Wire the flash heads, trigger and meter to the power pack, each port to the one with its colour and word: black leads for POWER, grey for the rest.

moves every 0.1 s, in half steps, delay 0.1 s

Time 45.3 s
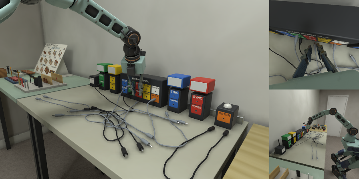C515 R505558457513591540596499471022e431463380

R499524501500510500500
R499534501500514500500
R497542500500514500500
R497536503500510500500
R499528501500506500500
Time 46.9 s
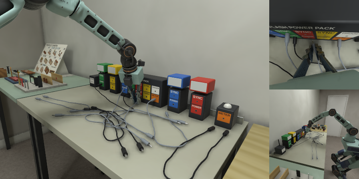C515 R505570458517591538592499460011e431465383

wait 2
R500498500
R500492500
R499482501
R494464503500502500500
R490444508501504501500
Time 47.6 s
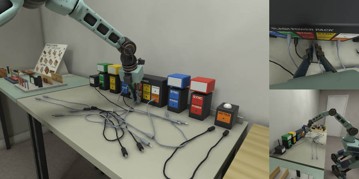C515 R505567458518591539592499460011e430465383

R482426514502506504500
R475420518502508504500
R462430530502508504500
R451448539503510506500
R439472550504510504500
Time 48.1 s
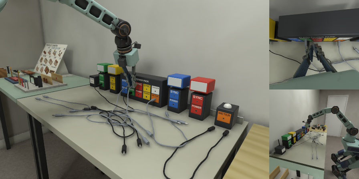C515 R498548464517590539589503454011e423458382

R428490556504510504500
R421502563504510504500
R420506565503510506500e452506532
R420508562503508506500
R417506565504508504500
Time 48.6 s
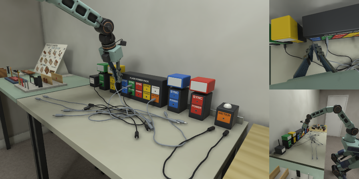C515 R478547479517590541584509446011e412457387

R418506563504510504500
R417508565504510504500
R418508563504510504500
R420506562506510503500
R424508560506510503500
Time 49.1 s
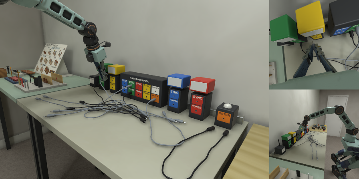C515 R456549497518589543578514439011e400460395

R433508558503508503500
R452510551503506503500
R469510540503504503500
R487508526
R498506514
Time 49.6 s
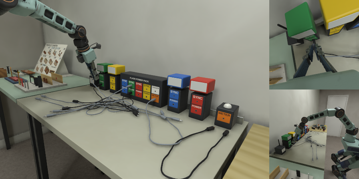C515 R443551510519588544574517435011e392467402

R503504506
hold
R500500500500502500500
hold
hold
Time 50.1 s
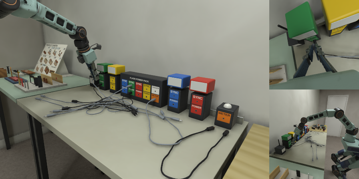C515 R443552511519588544573517434011e392469404

hold
R503500506501500499500
R508500510
R511502512
R512500514
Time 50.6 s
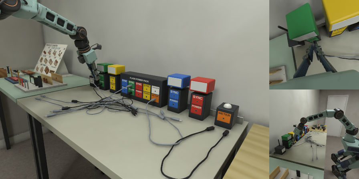C515 R444552512520587544574517434011e393470404

R509500514
R511500512
R513498515
R515498513
R516498515
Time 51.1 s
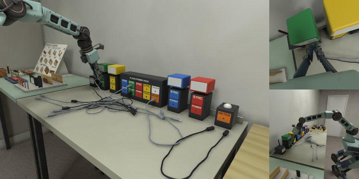C515 R446552515519588543574516434011e395474407

R519498517
R516498515
R513498512
R509498508
R504500504
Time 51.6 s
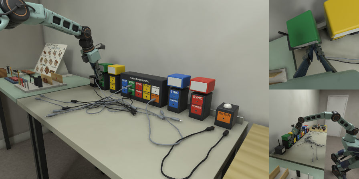C515 R447552516518589543574517434011e397477408

R500500500
R499500499
R499500499
R499500499
hold
hold
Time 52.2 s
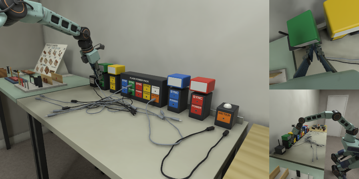C515 R447552516520587544574517434011e396474407

R499500499500500500511
hold
hold
hold
R500498497
R497492494
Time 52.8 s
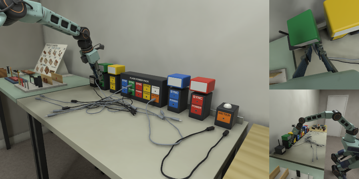C515 R447552516520587545574517435022e395474407

R494484489500498500500
R491478481500492500500
R489476471499482499500
R488478460497470497500
R484486453497458497500e522454458
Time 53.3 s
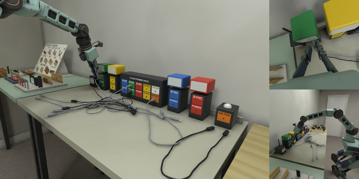C515 R445548512517587546578516439022e395468402

R485496446497446497500e533456454
R483502441497440497500
R484504440496440496500
R481506440496440496500
R479506440498440496500
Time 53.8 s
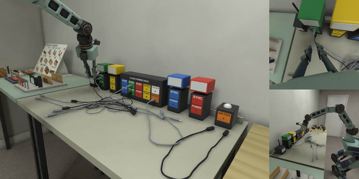C515 R440546497498588547598512482022e404456390

R481506437498438496500
R481506437498438496500
R481508440498440496500
R480506439500440494500
R480506439500440494500
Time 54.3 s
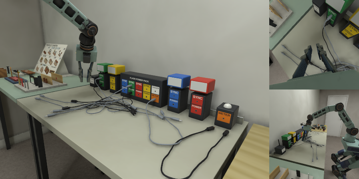C515 R435548480478589539593507537022e413452381

R481508437501440496500
R483512441501440496500
R485520446501440496500
R487528458503444497500
R491534468503450497500
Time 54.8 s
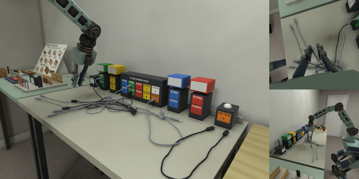C515 R429551464464591523559502581022e418452377

R492532479501460499500
R497522489501474499500e506514514
R500514494501486499500e499508510
hold
hold
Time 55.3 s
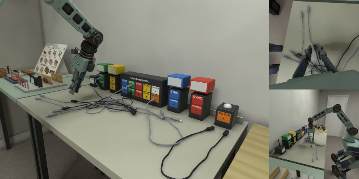C515 R428558459460591513530500595022e421455379

hold
R500508500
R500518500500502500500
R501532499500504500500
R501538499500504500500
R501540499
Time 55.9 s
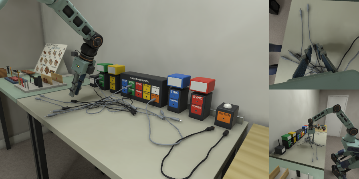C515 R428562459460591514531500595022e422456380

R500532500500502500500
R501522501
R500514500
hold
hold
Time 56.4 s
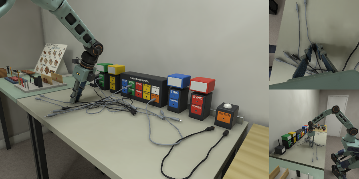C515 R428570459460591514533500594022e424459382

hold
R500500500500500500478
hold
hold
hold
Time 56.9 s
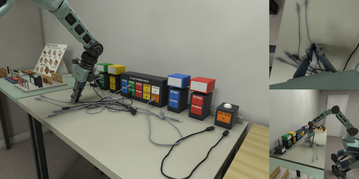C515 R428570459460591514533500594013e424459382

hold
hold
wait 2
R501496501
R501488501
R501476501500506500500
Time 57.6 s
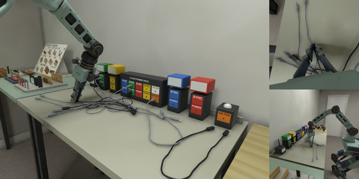C515 R428569459460591514533500594012e424459382

R504462501501516501500
R513448504500528503500
R522436506502542504500
R532438510502552504500
R543448515503558503500
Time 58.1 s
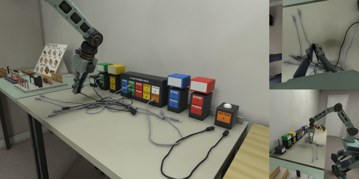C515 R432556460464590525556499583012e420453376

R555464520503560503500
R566478522503560503500
R575486525503560503500
R576488526504560501500
R576488526504562501500
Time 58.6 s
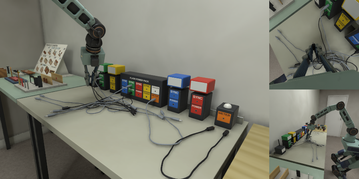C515 R449549466481588543592500540013e417448371

R575490525506562500500
R575492525504562498500
R572496525504562498500
R565506524504560498500e469510537
R556524518504560498500
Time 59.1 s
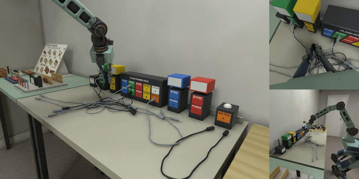C515 R469547472508586550599500484013e414448374

R545542516503560497500
R533556514504556496500
R525558514504548496500
R520552513503536497500
R516536512500522497500
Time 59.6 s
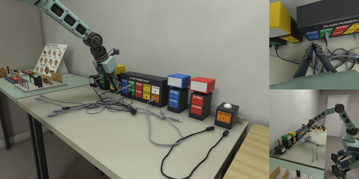C515 R479558476533584543579500439013e404455389

R512520508499510499500
R506510505500504500500
hold
hold
hold
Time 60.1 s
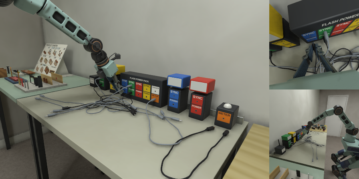C515 R481563478537584540574499433013e402461395

hold
R503500506
R509500511
R512500514
R512500514
R511500512
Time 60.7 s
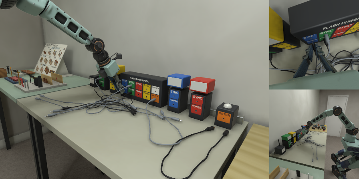C515 R483562480537584540574499433013e403462396

R512498514
R516496518
R518496519
R518498519
R515498516
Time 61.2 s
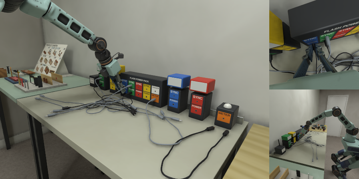C515 R484562482536585539574499433013e404465398

R509498508
R504500504
R501500501
R500500500
R499500499
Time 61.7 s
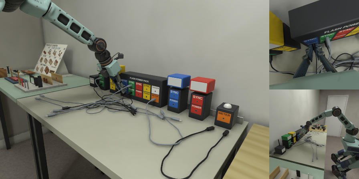C515 R485562482537584540574499433013e404464398

hold
hold
R499500499500500500510
R499500499500500500509
hold
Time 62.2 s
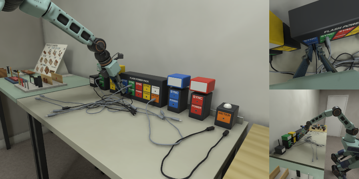C515 R484563481537584540574499433019e404464397

hold
R499498499
R497492494
R492482490500502500500
R489472485500508500500
R491462481499518501500
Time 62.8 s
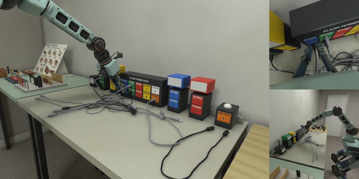C515 R484561480537584540574499433022e403462396

R496452478497528503500
R503446476497542503500
R510450471497552503500
R518462465497556503500e456534533
R525476455497558503500
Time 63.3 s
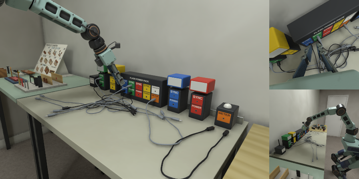C515 R483548474545585527551500414022e390462398

R529488448497558503500
R531496442499558504500
R532500438499558504500
R532502438499558504500
R532504440500558506500
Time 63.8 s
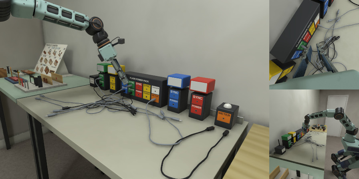C515 R491544459549587499498500400022e388471405

R531508442500558506500
R527518449502556504500
R522532458502558504500
R517542467502554504500
R513548477503548503500
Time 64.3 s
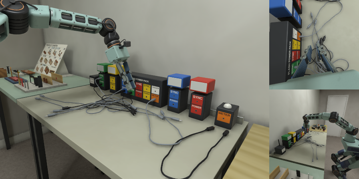C515 R498548445538589476447500415022e400481410

R508542485501538501500
R505528491501524501500
R503516494501514501500
hold
hold
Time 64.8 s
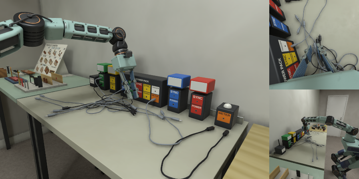C515 R500557441528590467424500435022e410490411

hold
hold
R495502506503500503500
R488502513507498507500
R480502522513496512500
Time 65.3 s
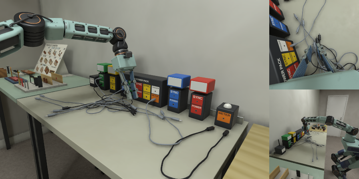C515 R499558442526591469424500435022e410490411

R473502530518496516500
R471504535521496519500e505484491
R471508535521494519500
R476514527518496516500
R484518518513498512500
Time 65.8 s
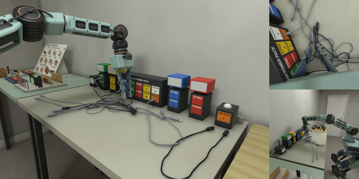C515 R492559450513598486427500432022e411486409

R492522509509498508500
R497524503504500504500
R500520500503500503500
R500514500
hold
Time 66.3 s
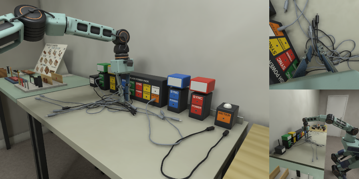C515 R491565452508599492427500431022e413486408

R500502500
hold
hold
R500500500500500500478
hold
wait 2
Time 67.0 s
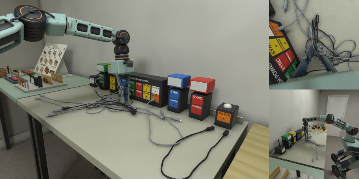C515 R491565452508599492427500431014e413486408

hold
hold
hold
hold
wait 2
R500494500497500497500
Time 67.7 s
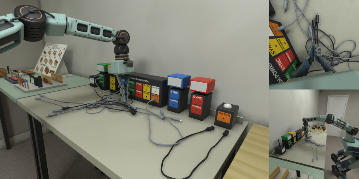C515 R491565452508599492427500431003e413486408

R499488501493502493500
R494482500488506489500
R491478498485510487500
R488476492484520485500
R484480485484532488500
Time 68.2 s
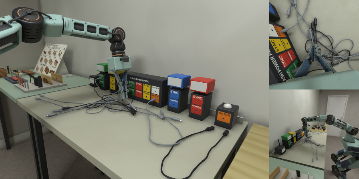C515 R489561451515597482423500436003e410487410

R479490478490544493500
R476498473496552499500
R473502470501554501500
R476506470506554503500
R477508474510548504500
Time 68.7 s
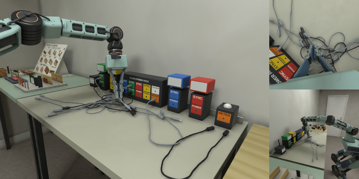C515 R483559445508596472403501475003e408489411

R480514477513540504500e480480495
R486518482516528501500e473480497
R492518488514518499500
R495514493511508499500
R497510497508502500500
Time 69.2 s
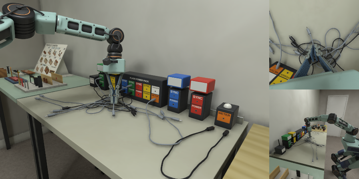C515 R479563440500599483400501503003e403484410

R500506500
hold
hold
hold
R500500500500500500519
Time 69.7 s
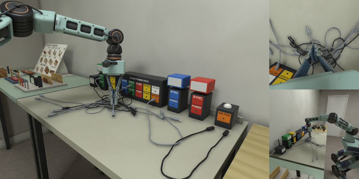C515 R479565440500599486400501503003e402482410

hold
hold
hold
R500498500
R500494500
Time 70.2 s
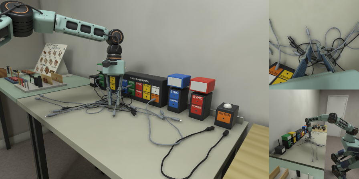C515 R479565440500599486400501503022e402482410

R501486501
R503474503497496500500
R504462501497492500500
R511454497494488500500
R519450491490482499500
